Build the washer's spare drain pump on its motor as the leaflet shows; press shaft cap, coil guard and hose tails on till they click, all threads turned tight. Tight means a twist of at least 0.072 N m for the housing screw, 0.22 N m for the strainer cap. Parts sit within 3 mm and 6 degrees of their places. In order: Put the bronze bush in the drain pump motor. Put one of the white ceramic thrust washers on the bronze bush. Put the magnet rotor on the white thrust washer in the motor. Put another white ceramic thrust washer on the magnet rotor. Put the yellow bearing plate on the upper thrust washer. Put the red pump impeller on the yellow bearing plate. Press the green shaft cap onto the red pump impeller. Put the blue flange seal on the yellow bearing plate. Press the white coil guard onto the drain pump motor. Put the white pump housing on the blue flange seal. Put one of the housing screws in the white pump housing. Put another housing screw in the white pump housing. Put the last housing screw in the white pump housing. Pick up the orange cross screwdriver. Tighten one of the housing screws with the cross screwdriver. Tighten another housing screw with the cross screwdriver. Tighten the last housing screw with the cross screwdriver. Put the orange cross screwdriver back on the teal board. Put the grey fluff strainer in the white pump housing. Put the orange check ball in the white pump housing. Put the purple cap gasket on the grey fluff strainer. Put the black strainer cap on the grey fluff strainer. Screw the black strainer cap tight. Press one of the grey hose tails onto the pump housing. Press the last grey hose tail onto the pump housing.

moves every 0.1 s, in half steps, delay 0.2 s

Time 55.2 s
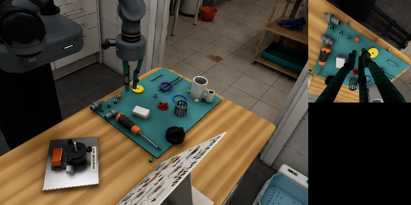C540 R490648442501600500443500582021e464524432

R459468398498464502500
R457472396498464502500
R457474396498464500500
R459476394498464500500
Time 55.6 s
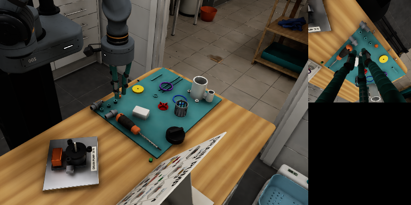C540 R481640420500600501424500565021e452516416

R457478394498464502500
R457480394498464502500
R459480392498464502500
R459484394498464502500
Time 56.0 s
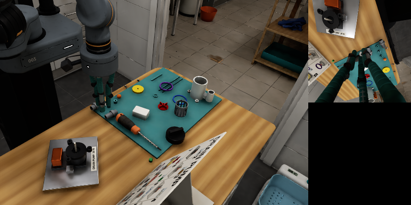C540 R471634397500600501409500542021e440512403

R461490398498466500500
R463496408498470500500
R470506426496476500500
R480518448496482500500
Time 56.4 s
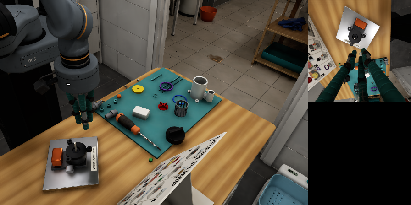C540 R462631375500600501401500517021e430512392

R492522470498488500500
R498522488498492502500
R500514498
R500506502
